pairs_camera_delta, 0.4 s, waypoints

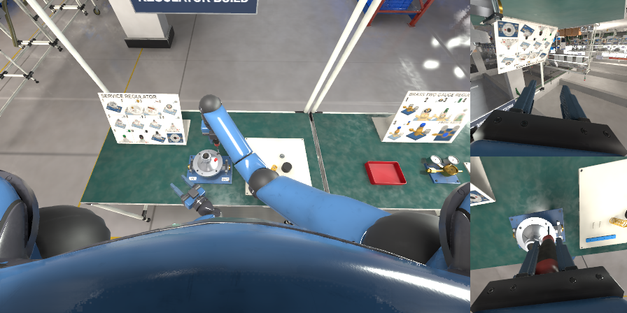R -85 -74 817, 0 45 89, 100 0 0, 30. L -251 115 801, -75 -60 27, -64 56 -53, 49. Base. Camera 942, 0 -45 -89

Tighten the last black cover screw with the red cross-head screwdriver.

R: position x=-8 y=-1 z=+10 grip=-29
